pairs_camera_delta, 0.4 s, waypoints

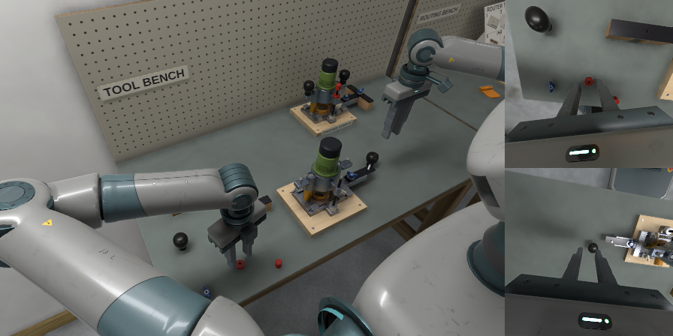R 411 -107 968, -1 70 71, -88 34 -34, 31. L -31 217 795, 0 70 71, 72 -50 49, 39. Base. Camera 761, 0 -70 -71

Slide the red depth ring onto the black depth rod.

R: position x=+0 y=+0 z=+0 | L: position x=-1 y=+19 z=+19 rotation rx=+0.3 ry=-0.3 rz=+0.3 | base forward=+0 left=+0 turn_left=+0.0
